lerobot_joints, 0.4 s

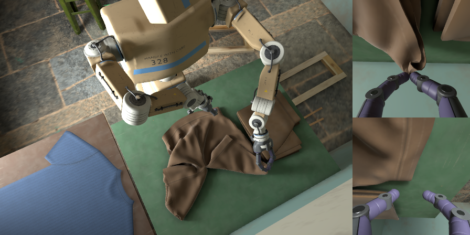R joints 104 -3 -111 99 -36 2 14, 325 108 80, 0 53 -85, -100 0 0, 37, tips 0 -27 146, 0 26 147. L joints 94 15 -123 64 -24 -24 48, 697 183 80, 81 -8 -59, 5 100 -8, 0, tips 0 6 147, 0 -11 148. Torso joints 449. Base. Camera 635 -255 1159, -29 15 -94, 44 90 1
{"right_j1.pos": 104.5, "right_j2.pos": -2.6, "right_j3.pos": -111.1, "right_j4.pos": 98.8, "right_j5.pos": -35.7, "right_j6.pos": 1.6, "right_j7.pos": 14.0, "right_grip.pos": 29, "right_thumb_x.pos": 0.0, "right_thumb_y.pos": -27.4, "right_thumb_z.pos": 145.8, "right_index_x.pos": 0.0, "right_index_y.pos": 26.3, "right_index_z.pos": 146.7, "left_j1.pos": 94.1, "left_j2.pos": 15.0, "left_j3.pos": -122.5, "left_j4.pos": 63.6, "left_j5.pos": -23.5, "left_j6.pos": -24.3, "left_j7.pos": 48.3, "left_grip.pos": 0, "left_thumb_x.pos": 0.0, "left_thumb_y.pos": 5.7, "left_thumb_z.pos": 146.8, "left_index_x.pos": 0.0, "left_index_y.pos": -10.7, "left_index_z.pos": 148.2, "t1.pos": 448.6, "forward.pos": 0.0, "left.pos": 0.0, "turn_left.pos": 0.0}

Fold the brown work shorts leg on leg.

{"right_j1.pos": 98.4, "right_j2.pos": -5.1, "right_j3.pos": -113.5, "right_j4.pos": 93.0, "right_j5.pos": -32.0, "right_j6.pos": -0.4, "right_j7.pos": 9.4, "right_grip.pos": 29, "right_thumb_x.pos": 0.0, "right_thumb_y.pos": -28.0, "right_thumb_z.pos": 145.6, "right_index_x.pos": 0.0, "right_index_y.pos": 26.2, "right_index_z.pos": 146.8, "left_j1.pos": 94.1, "left_j2.pos": 14.9, "left_j3.pos": -122.5, "left_j4.pos": 63.7, "left_j5.pos": -23.5, "left_j6.pos": -24.3, "left_j7.pos": 48.3, "left_grip.pos": 0, "left_thumb_x.pos": 0.0, "left_thumb_y.pos": -8.5, "left_thumb_z.pos": 139.7, "left_index_x.pos": 0.0, "left_index_y.pos": 12.3, "left_index_z.pos": 137.1, "t1.pos": 448.6, "forward.pos": 0.1, "left.pos": 0.0, "turn_left.pos": 0.0}
